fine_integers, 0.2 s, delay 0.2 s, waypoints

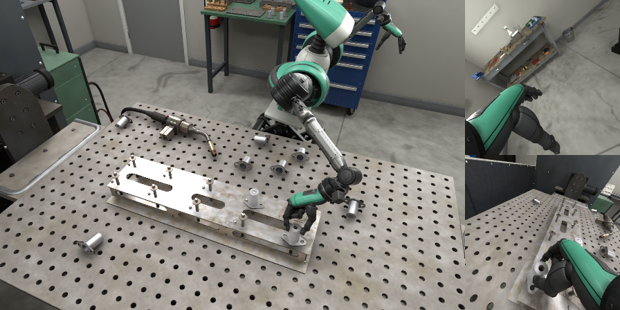R 194 -783 129, -1 -37 -93, -100 -1 1, 16, tips 16 25 124, 16 67 125, 6 45 63, -10 43 56, -22 41 51. L 367 469 226, 0 0 -100, -100 0 0, 96, tips 15 12 123, 21 -106 124, 4 -106 125, -13 -107 122, -28 -104 102. Base. Camera 254 -1409 916, -30 71 -64, 92 39 0
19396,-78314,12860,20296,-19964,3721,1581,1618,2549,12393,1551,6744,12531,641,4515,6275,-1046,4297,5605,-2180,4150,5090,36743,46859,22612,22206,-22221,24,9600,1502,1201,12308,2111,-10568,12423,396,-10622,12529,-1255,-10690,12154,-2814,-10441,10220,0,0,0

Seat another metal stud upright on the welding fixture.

19319,-78130,11660,20431,-19907,3625,143,1782,4166,11980,1706,5050,12029,639,4391,6333,-1069,4327,5592,-2137,4151,5090,36654,46839,22547,22202,-22206,2,9600,1502,1201,12308,2111,-10568,12423,396,-10622,12529,-1255,-10690,12154,-2814,-10441,10220,-1,0,0
